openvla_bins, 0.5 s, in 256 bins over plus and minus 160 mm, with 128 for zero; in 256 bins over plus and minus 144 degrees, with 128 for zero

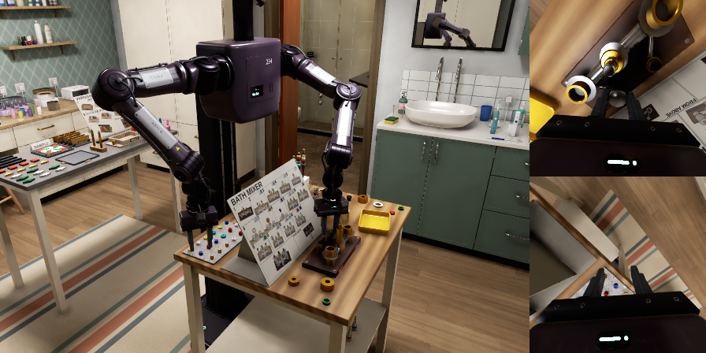R -202 217 1278, 1 92 40, -94 15 -32, 47. L 231 192 1439, 1 92 39, -98 9 -19, 32. Base. Camera 814, -1 -92 -40

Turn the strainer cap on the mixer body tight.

128 128 128 128 128 128 109 128 128 128 129 176 149 104 128 128 128
